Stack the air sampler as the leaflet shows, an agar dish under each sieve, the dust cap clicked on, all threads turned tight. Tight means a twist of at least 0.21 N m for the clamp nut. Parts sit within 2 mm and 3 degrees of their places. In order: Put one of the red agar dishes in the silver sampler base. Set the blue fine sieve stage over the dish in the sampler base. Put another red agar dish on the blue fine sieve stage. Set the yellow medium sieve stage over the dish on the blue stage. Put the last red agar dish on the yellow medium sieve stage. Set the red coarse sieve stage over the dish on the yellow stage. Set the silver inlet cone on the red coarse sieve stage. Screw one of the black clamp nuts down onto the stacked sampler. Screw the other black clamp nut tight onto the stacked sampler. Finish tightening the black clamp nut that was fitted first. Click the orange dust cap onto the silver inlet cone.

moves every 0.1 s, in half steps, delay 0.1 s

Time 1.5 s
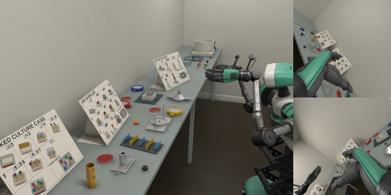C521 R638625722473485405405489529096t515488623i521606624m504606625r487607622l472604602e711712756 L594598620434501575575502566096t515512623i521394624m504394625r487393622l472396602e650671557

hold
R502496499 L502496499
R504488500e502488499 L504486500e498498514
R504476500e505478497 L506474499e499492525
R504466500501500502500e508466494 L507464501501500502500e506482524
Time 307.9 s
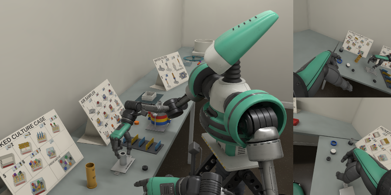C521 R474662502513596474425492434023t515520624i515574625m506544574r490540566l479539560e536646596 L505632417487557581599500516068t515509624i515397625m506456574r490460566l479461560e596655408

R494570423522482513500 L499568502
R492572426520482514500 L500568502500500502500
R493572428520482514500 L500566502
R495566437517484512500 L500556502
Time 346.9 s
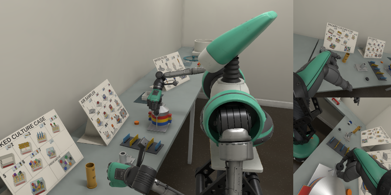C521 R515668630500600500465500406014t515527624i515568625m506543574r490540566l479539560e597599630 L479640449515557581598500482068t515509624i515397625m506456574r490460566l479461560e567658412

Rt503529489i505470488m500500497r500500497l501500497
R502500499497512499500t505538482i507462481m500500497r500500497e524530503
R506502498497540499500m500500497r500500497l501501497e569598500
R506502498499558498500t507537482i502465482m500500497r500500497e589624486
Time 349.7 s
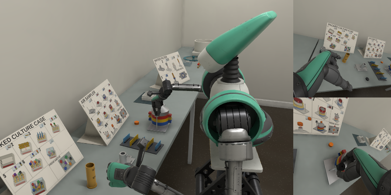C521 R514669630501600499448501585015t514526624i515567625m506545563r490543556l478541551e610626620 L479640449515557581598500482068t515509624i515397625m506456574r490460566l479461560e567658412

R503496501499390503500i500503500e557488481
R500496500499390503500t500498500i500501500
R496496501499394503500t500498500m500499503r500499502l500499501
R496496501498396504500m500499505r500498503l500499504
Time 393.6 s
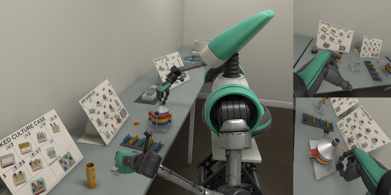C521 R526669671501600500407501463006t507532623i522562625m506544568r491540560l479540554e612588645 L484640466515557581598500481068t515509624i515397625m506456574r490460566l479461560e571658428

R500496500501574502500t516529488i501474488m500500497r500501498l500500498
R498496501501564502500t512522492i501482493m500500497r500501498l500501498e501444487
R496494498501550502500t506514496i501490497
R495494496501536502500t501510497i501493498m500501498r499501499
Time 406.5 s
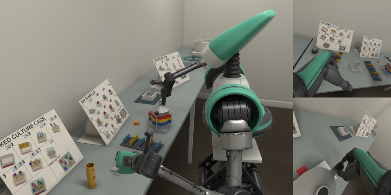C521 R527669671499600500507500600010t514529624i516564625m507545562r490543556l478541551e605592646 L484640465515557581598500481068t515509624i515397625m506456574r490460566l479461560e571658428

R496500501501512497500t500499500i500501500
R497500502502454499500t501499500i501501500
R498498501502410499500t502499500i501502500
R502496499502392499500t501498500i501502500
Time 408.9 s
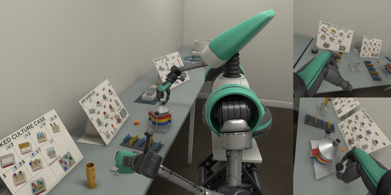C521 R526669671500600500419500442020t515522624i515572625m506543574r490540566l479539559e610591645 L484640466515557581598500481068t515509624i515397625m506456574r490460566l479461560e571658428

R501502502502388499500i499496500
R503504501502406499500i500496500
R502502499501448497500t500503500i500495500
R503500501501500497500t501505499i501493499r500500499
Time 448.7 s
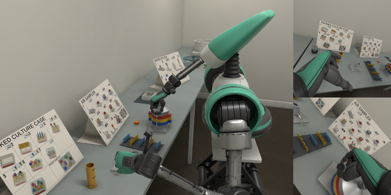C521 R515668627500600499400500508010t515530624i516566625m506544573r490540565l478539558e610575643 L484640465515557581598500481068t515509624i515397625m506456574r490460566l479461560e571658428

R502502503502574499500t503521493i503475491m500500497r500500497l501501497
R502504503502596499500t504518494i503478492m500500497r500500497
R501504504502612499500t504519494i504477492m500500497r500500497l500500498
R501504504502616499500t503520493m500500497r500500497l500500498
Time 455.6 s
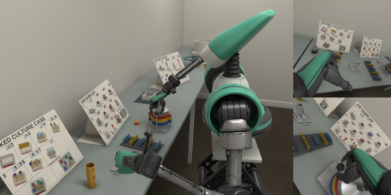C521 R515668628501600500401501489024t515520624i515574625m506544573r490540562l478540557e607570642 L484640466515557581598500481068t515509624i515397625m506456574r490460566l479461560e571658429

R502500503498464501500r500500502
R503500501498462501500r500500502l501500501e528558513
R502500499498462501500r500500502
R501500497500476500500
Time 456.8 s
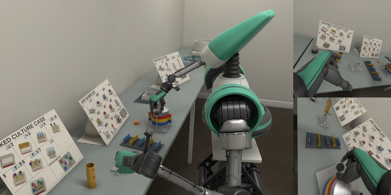C521 R515668628500600500410500456021t515521624i515572625m506544574r490540566l478539559e610579644 L484640466515557581598500481068t515509624i515397625m506456574r490460566l479461560e571658428

R502498499t500504500i500495500
R500498500500502500500t500503500i500495500
R500500500500504500500t500503500
R498500501502518499500t500503501i499500500
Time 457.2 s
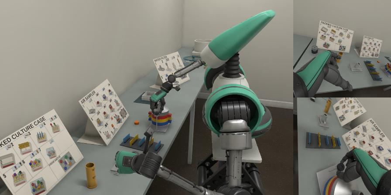C521 R515668628500600500410500457015t515525624i515567626m506544574r490540566l478539559e610579644 L484640466515557581598500481068t515509624i515397625m506456574r490460566l479461560e571658428

R498500501502532499500t500503501
R499500498500540500500t500503499i500494498
R498500497501540502500t501512496i502484496m500500497r500500498l501500498e484462491
R499500496500540500500t502520493i504476492r500500497e501490497
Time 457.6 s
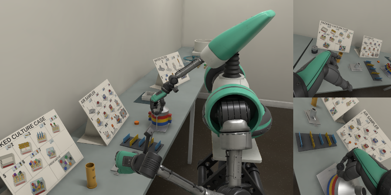C521 R515668628500600500402501479012t514528624i515567625m506544574r490540566l478539559e608573642 L484640466515557581598500481068t515509624i515397625m506456574r490460566l479461560e571658429

R502500499498548501500t504526490i505473489m500500497r500500497l501500497
R501500502498558501500t506527490i505473489m500500497r500500497
R501500502500562500500i504473489m500500497r500500497l501500498
R501500504502568499500t505526490i504471488m500500497r500500497l500500498
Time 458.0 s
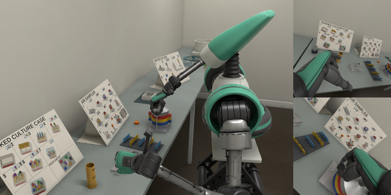C521 R515668627500600499401500515008t514530623i516564625m506544570r490540562l479539556e610575643 L484640465515557581598500481068t515509624i515397625m506456574r490460566l479461560e571658428

R502502506502586499500t504524491i505473489m500500497r500500497l500500498
R502502506502604499500t503519494i504477492m500500497l500500498
R502502506502612499500t502515495i503482494m500500497r500501497l500501498
R503504505502602499500t502511497i502486496m500500497l500501498
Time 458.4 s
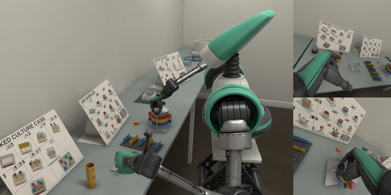C521 R513668627500600499430500572009t515530623i516564625m506544566r490540559l479539553e607588646 L484640465515557581598500481068t515509624i515397625m506456574r490460566l479461560e571658428

R504504502502562499500t501509498i501489497m500501498
R506504501501524497500t501507499i500491498m500501498r500501499l500501499
hold
Rt502509498r499501499l500501499
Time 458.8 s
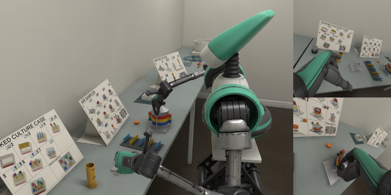C521 R513667628499600500463500593011t515529624i515564625m507545563r490541557l478541551e598605646 L484640465515557581598500481068t515509624i515397625m506456574r490460566l479461560e571658429

Rt502506499i501492498r499501499
Rt501504499i501494498
Rt500501500i500498500
R506504501499494498500t499500500i499500500r501499501l500500501
R507502500499458498500t499499500i499501500
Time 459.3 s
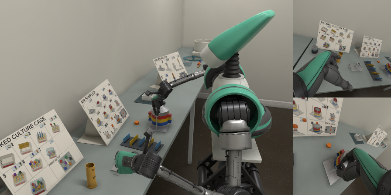C521 R513667628499600500463499593011t516528624i516565625m507545562r490542556l478542551e598606646 L484640465515557581598500481068t515509624i515397625m506456574r490460566l479461560e571658428

R508502502499416498500t499498500i500502500
R508500502499392498500t499498500i500502500
R504496499499390498500t499496500i500505500m500500501r500500501l501499501
R502496499498404501500t499494500i500506500m500499506r500499502l501498503
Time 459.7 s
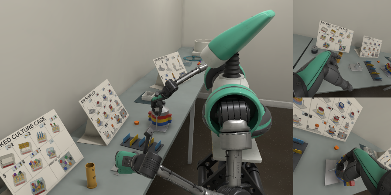C521 R515668628501600500423500563015t516526624i515567626m507545562r491541557l478542552e607588646 L484640466515557581598500481068t515509624i515397625m506456574r490460566l479461560e571658429

R499496498498422501500r499501504l500500503
R499496498498432501500m500500506r499499504l500499503
R497496499498440501500m500500506
R497496502498450501500r500500502l500500502
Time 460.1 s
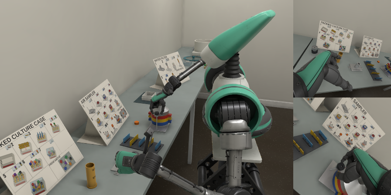C521 R515668627501600500400501507023t515520624i515573626m507544569r490541561l478540555e609573642 L484640466515557581598500481068t515509624i515397625m506456574r490460566l479461560e571658428

R497496502499460503500m500500503r500500502l500500502
R498498504499466503500r500500502
R501500502500466500500r500500502l501500502
R503500501499464498500m500500501r500500502e526560514
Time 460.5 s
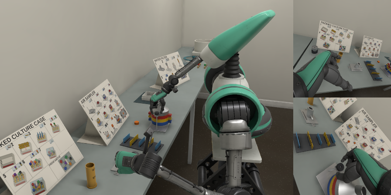C521 R515668628500600500403500477024t515520624i515574626m507544573r490540563l478540558e607570642 L484640465515557581598500481068t515509624i515397625m506456574r490460566l479461560e571658428

R503500501498468501500r500500502
R499498498498480501500l500499501
hold
hold
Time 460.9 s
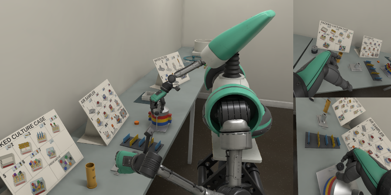C521 R515668628500600500410499456024t515520624i515574626m507544574r490540566l479539559e610580644 L484640466515557581598500481068t515509624i515397625m506456574r490460566l479461560e571658429

hold
hold
hold
R503500498t500501500i500497500
R504500495t500505500i500494500
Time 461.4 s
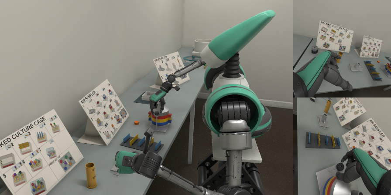C521 R515668628500600500410500456024t515520624i515574626m507544574r490540566l478539560e610580644 L484640466515557581598500481068t515509624i515397625m506456574r490460566l479461560e571658428

Ri500494500
Rt500505500i500494500
Rt500504500
R500500500500504500500t500500499i500497499
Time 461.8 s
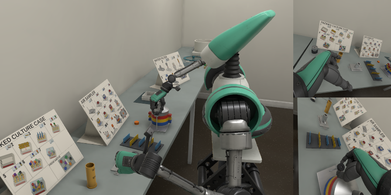C521 R516668627500600500410500456015t515526624i515567626m507544574r490540566l478539560e610579644 L484640465515557581598500481068t515509624i515397625m506456574r490460566l479461560e571658428

R500500500502518499500t501507498i501490497m500500499r500500499l501500499
R501500502502532499500t501514496i502482494m500500497r500500497l501500497
R501500502500538500500t502523492i504474490
R498500501501540502500t504533486i507463482m500500497r500500497l501500497
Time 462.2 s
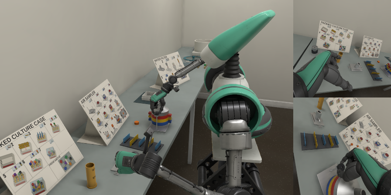C521 R515668627500600500404500471010t515530623i515565625m507544572r490540564l479539558e609576643 L484640465515557581598500481068t515509624i515397625m506456574r490460566l479461560e571658428

R501500502501540502500t505531487i507465483m500500497r500500497l501501497e493474493
R502500503500544500500t504530488i506468485m500500497
R503502508500554500500t504524491i505474489m500500497r500500497l500500498
R503502508500562500500t504517495i503480493m500500497l500500498
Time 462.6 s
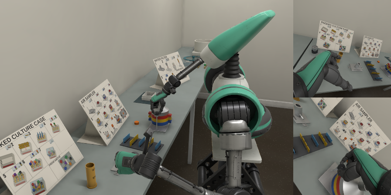C521 R515668626500600499400500501007t514531623i516563625m507544569r490540561l479540554e608571642 L484640465515557581598500481068t515509624i515397625m506456574r490460566l479461560e571658428

R503502508502566499500t503510497i502487496m500500497r500501497l500500498
R503504508502582499500t502505499i501491498m500500497l500501498
R503504508502602499500t502502499i500493498m500500497
R504506509502612499500t502501500i500495499m500501498r500502499l500501499
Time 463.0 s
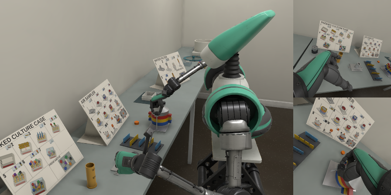C521 R514667627499600499420500561009t515530623i516564626m507544564r490541557l479540552e607587646 L484640465515557581598500481068t515509624i515397625m506456574r490460566l479461560e571658428

R506506508503608498500t502500500i500496499m500500501r500502500l500501501
R508504504502572496500t501504499i500493498r500501501
R508504502501530497500t501509498i501488497
Rt500514496i502483495m500501499r499500499
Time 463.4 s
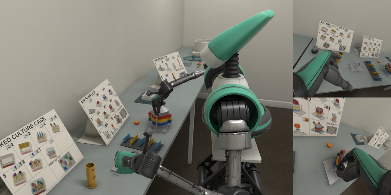C521 R513668628499600500461500592011t517528624i515565625m507544565r490542558l478541553e599604646 L484640466516557581598500481068t515509624i515397625m506456574r490460566l479461560e571658428

R506502498502502499500t500517495i503481494l500500499
R503502498t500515496i503483494r500501498
Rt499513497i502484495m500500499
Rt500510497i501487496
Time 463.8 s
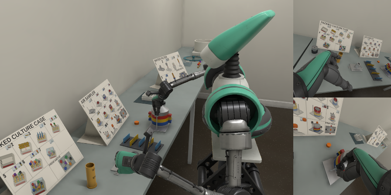C521 R513668628499600500462499593011t517529624i516564626m507545564r490543556l478541552e598605646 L484640466515557581598500481068t515509624i515397625m506456574r490460566l479461560e571658428

Rt500504499i500495499
R504502499499494498500t501500500i501500500m500500501r499499501
R506500501499458498500t500499500i500501500
R507500500500416500500t500498500i500501500
R506498498500394500500t499498500i500502500
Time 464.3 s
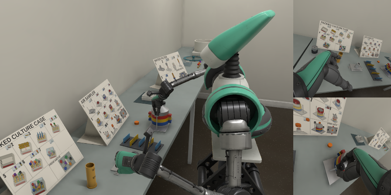C521 R514668628500600500444500583013t517527624i516567626m507545564r489542557l478541552e604594646 L484640466516557581598500481068t515509624i515397625m506456574r490460566l479461560e571658428

R503496498497390499500t499495500i500506500m500500501r500500501l500500501
R502496499497404499500t499494500i500507499m500499505r500500503
R500496500498424501500m499500506r500499504l501498505
R499498498498432501500i500502500m499500506e498458489
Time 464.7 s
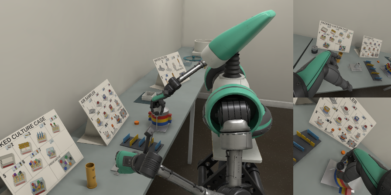C521 R515668628501600500405501531021t516523624i515573626m507544566r489542558l478541552e610578644 L484640466515557581598500481068t515509624i515397625m506456574r490460566l479461560e571658428

R497496499498440501500t499499500i500499500m500499505r501498504l500499502
R496496501499450503500r501498503l500500502
R497498502501460502500m500500502r500499503l501499502e493498500
R499498503500462500500r500500502l501499502
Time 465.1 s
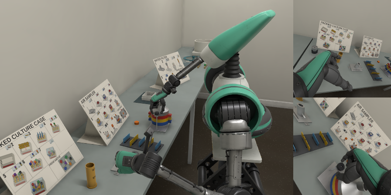C521 R516668628501600500401501488023t515521624i515574625m506543573r490540563l478539557e607569642 L484640466515557581598500481068t515509624i515397625m506456574r490460566l479461560e571658428

R503498501498462501500l501500502
R503500501498462501500r500501501e519554511
R502500499500470500500
hold
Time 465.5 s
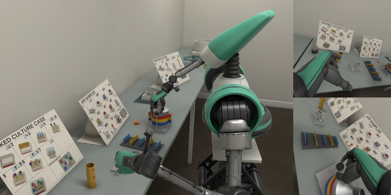C521 R516668628500600500407500462023t515520624i515574625m506544574r490540566l479539559e610578643 L484640466515557581598500481068t515509624i515397625m506456574r490460566l479461560e571658428

R501500497499496498500
hold
hold
hold
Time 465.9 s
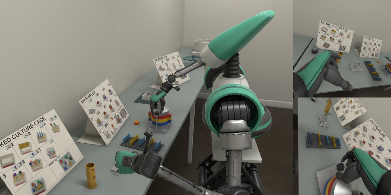C521 R515668628500600500410500456023t515520624i515574625m506544574r490540566l479539559e610580644 L484640465515557581598500481068t515509624i515397625m506456574r490460566l479461560e571658428

R500500500t500502500i500497500
R499500496t500504500i500492500
Ri500496500
Rt500503500i500496500
Rt500503500i500496500
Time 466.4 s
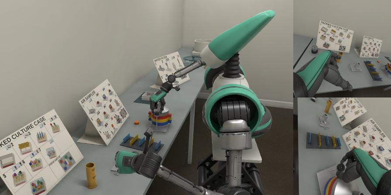C521 R515668627500600500410500456017t515524624i515568625m506544574r490540566l479539559e610580644 L484640465515557581598500481068t515509624i515397625m506456574r490460566l479461560e571658428

R501500502500504500500
R499500503500520500500t500503500
R498500501502536499500t500503501i499500500
R499500498503542501500t500507498i501490497m500500499r500500499l500500499
R499500496501544502500t501519494i503478492m500500497r500500497l500500498e490464492
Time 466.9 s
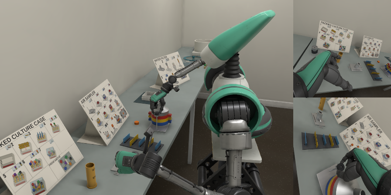C521 R515668628501600500405501469013t515527624i515567626m506544574r490540566l479539559e610577643 L484640466515557581598500481068t515509624i515397625m506456574r490460566l479461560e571658428

R499500496498546501500t503525491i505472489l500500497e502498499
R502500499498554501500m500500497r500500497
R501500502500560500500t507526490m500500497r500500497l501501497
R501500504502564499500t505522492i504476491m500500497r500500497
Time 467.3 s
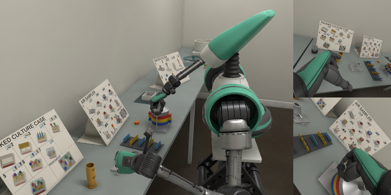C521 R515668626500600499400500502009t514530623i515564625m506544571r490540563l479539557e610575643 L484640465515557581598500481068t515509624i515397625m506456574r490460566l479461560e571658429

R502500506502574499500t504517494i503480493m500500497r500500497l501501498
R500502507502594499500t503514496i503482494m500500497r500500497l500500498
R501502509502608499500t502510497i502486495m500500497l500500498
R503502508502614499500t502507498i500489497m500500497r500501498l500500498
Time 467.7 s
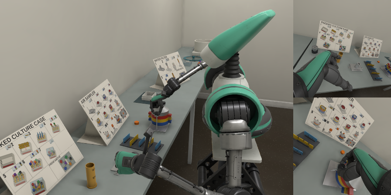C521 R514668627500600499416500554008t515531623i517563625m506544567r490540559l479540554e608586645 L484640465515557581598500481068t515509624i515397625m506456574r490460566l479461560e571658429

R506504506502590499500t503506498i500491497l500501498
R507502503502546496500i500492498m500501498
R508502502t503509498i501489497r499501499l500501499
R510502501501502497500t503516495i502484494
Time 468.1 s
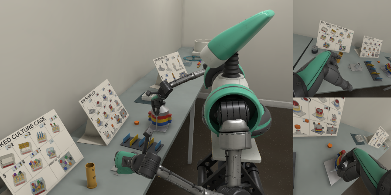C521 R512668628499600500461500592009t515529623i516563625m506544564r491541557l479541551e598605646 L484640466516557581598500481068t515509624i515397625m506456574r490460566l479461560e571658429

Rt503518494i502482493r499501499
Rr500502499
Rt501508498i500491498r500501500
Rt500499500i500501500r500499500
R511502502499476498500t500499500i500501500
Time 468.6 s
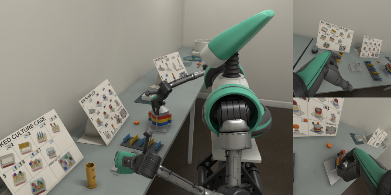C521 R512668628499600500462499592009t516530623i517563625m506545563r490543556l478541551e598605646 L484640465516557581598500481068t515509624i515397625m506456574r490460566l479461560e571658429

R511502502499432498500t500498500i500501500r500499500
R511500502499398498500t500498500i500501500
R507498500499386498500t499498500i500502500
R503498498499410498500t499494500i499506500m500499504r500499502l501498502
